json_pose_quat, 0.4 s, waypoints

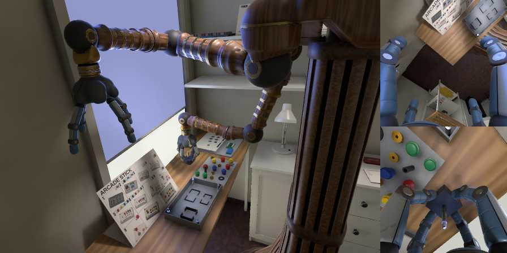R 626 -182 953, 0 -1 -100, 100 -9 0, 54, tips 0 -35 179, 37 0 178, 0 39 179, -37 0 178. L 526 487 1450, 0 0 -100, 0 -100 0, 195, tips 0 110 179, 110 0 179, 0 -110 179, -110 0 179. Base. Camera -27 914 1722, 45 -80 -39, -88 -47 -7
{"right": {"position": [0.626, -0.182, 0.953], "rotation": [0.003, 0.738, 0.675, -0.004], "gripper": 0.054, "thumb": [0.000, -0.035, 0.179], "index": [0.037, 0.000, 0.178], "middle": [0.000, 0.039, 0.179], "ring": [-0.037, 0.000, 0.178]}, "left": {"position": [0.526, 0.487, 1.450], "rotation": [0.001, -1.000, 0.000, 0.001], "gripper": 0.195, "thumb": [0.000, 0.110, 0.179], "index": [0.110, 0.000, 0.179], "middle": [0.000, -0.110, 0.179], "ring": [-0.110, 0.000, 0.179]}, "base": [0.000, 0.000, 0.000]}

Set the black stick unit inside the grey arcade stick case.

{"right": {"position": [0.589, -0.040, 0.953], "rotation": [0.002, 0.723, 0.691, -0.002], "gripper": 0.039, "thumb": [0.000, -0.023, 0.173], "index": [0.020, 0.000, 0.172], "middle": [0.000, 0.019, 0.171], "ring": [-0.020, 0.000, 0.171]}, "left": {"rotation": [0.001, -1.000, 0.000, 0.000]}}
